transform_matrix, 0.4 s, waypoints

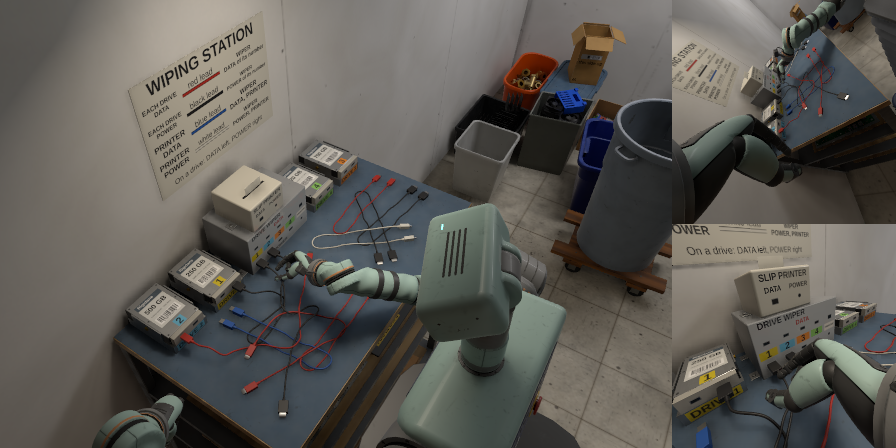R 561 -158 79, 66 47 -59, 58 -81 1, 10, tips 13 23 104, 13 55 105, 5 37 63. L 417 309 233, 15 8 -99, -42 91 0, 7, tips 13 -25 105, 13 -54 105, 5 -37 62. Base. Camera -32 483 1132, 38 -58 -71, -84 -55 0
right matrix: 0.479 0.583 0.656 0.561 0.352 -0.812 0.465 -0.158 0.804 0.008 -0.594 0.079; gripper: 0.010; thumb: 0.013 0.023 0.104; index: 0.013 0.055 0.105; middle: 0.005 0.037 0.063
left matrix: -0.894 -0.421 0.154 0.417 -0.414 0.907 0.076 0.309 -0.172 0.004 -0.985 0.233; gripper: 0.007; thumb: 0.013 -0.025 0.105; index: 0.013 -0.054 0.105; middle: 0.005 -0.037 0.062
base: 0.000 0.000 0.000

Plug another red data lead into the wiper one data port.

right matrix: 0.223 0.937 0.270 0.541 0.596 -0.350 0.722 -0.098 0.771 0.000 -0.636 0.075; thumb: 0.012 0.023 0.104
left matrix: -0.894 -0.422 0.154 0.417 -0.415 0.907 0.076 0.309 -0.172 0.004 -0.985 0.232; middle: 0.005 -0.037 0.063
